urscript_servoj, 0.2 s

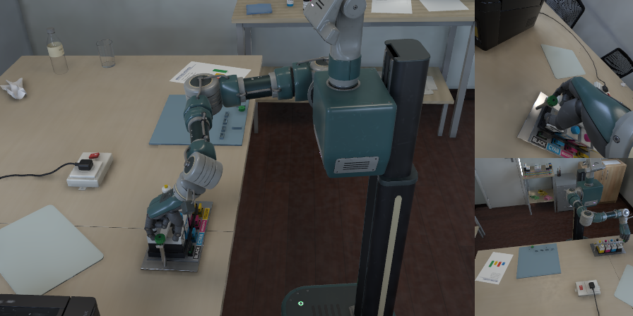R joints 87 2 -94 96 49 -94 102, 508 169 860, 1 0 -100, 99 -13 1, 22, tips 16 25 125, 15 80 126, 6 44 74, -10 40 66, -21 39 60. Torso joints 602. Base. Camera 312 1151 1768, 1 -82 -57, -100 3 -5
servoj([1.5100, 0.0277, -1.6461, 1.6712, 0.8551, -1.6353, 1.7784])
rq_move(197)
set_thumb([0.016, 0.025, 0.125])
set_index([0.015, 0.080, 0.126])
set_middle([0.006, 0.044, 0.074])
set_ring([-0.010, 0.040, 0.066])
set_little([-0.021, 0.039, 0.060])
set_torso([0.602])
set_base([0.000, 0.000, 0.0000])

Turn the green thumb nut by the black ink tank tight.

servoj([1.5075, 0.0696, -1.6441, 1.7049, 0.8588, -1.6367, 1.7703])
rq_move(214)
set_thumb([0.015, 0.025, 0.125])
set_index([0.014, 0.066, 0.125])
set_middle([0.006, 0.043, 0.074])
set_ring([-0.010, 0.040, 0.065])
set_little([-0.021, 0.039, 0.059])
set_base([0.000, -0.001, -0.0022])
